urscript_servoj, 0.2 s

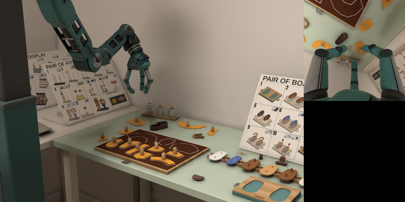R joints -10 28 85 -44 -113 -95, 528 4 938, 4 0 -100, 3 100 0, 46, tips 0 -31 152, 27 16 152, -27 16 153. Torso joints 749. Base. Camera -736 -1102 1349, 74 61 -27, 63 -77 -1
servoj([-0.1696, 0.4934, 1.4749, -0.7642, -1.9684, -1.6640])
rq_move(176)
set_thumb([0.000, -0.031, 0.152])
set_index([0.027, 0.016, 0.152])
set_middle([-0.027, 0.016, 0.153])
set_torso([0.749])
set_base([0.000, 0.000, 0.0000])

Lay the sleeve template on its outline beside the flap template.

servoj([-0.2409, 0.6277, 1.2865, -0.7456, -1.9455, -1.6456])
set_thumb([0.000, -0.031, 0.153])
set_index([0.027, 0.015, 0.153])
set_base([0.000, 0.000, -0.0004])
